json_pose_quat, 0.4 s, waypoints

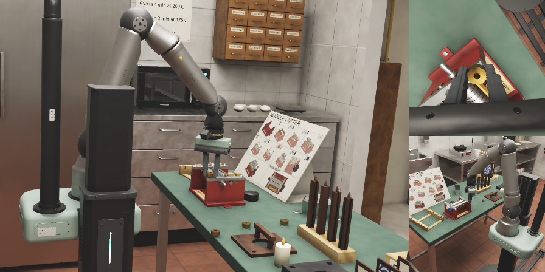R 18 -375 961, 0 0 -100, 60 80 0, 23. Camera -1562 329 1407, 90 -38 -18, -38 -92 7
{"arm": {"position": [0.018, -0.375, 0.961], "rotation": [0.001, 0.317, 0.949, 0.000], "gripper": 0.023}}

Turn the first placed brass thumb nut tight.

{"arm": {"position": [0.018, -0.376, 0.961], "rotation": [0.001, 0.676, 0.737, 0.000], "gripper": 0.000}}
